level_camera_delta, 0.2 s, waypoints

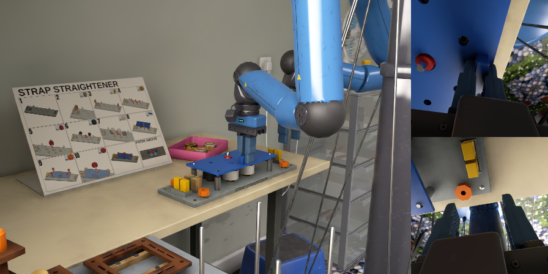R 256 316 1304, 0 100 0, 70 0 71, 56. L 113 341 1164, 0 100 0, 71 0 -70, 13. Base. Camera 404, 0 24 97, 100 0 0

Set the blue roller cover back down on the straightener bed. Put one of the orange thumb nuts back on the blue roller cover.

R500500500 L500506500501500500487 B500500500
